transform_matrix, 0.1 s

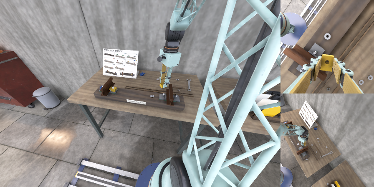R 567 -198 172, 1 -1 -100, 100 -3 1, 39. Base. Head -20 42. Camera 59 182 597, 70 -25 -66, -34 -94 0
matrix: 0.031 0.999 0.014 0.567 1.000 -0.030 -0.008 -0.198 -0.008 0.014 -1.000 0.172; gripper: 0.039
base: 0.000 0.000 0.000
head: -0.344 0.727

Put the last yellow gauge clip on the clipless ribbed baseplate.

matrix: 0.319 0.948 0.000 0.536 0.948 -0.319 0.004 -0.188 0.004 -0.001 -1.000 0.182; gripper: 0.030
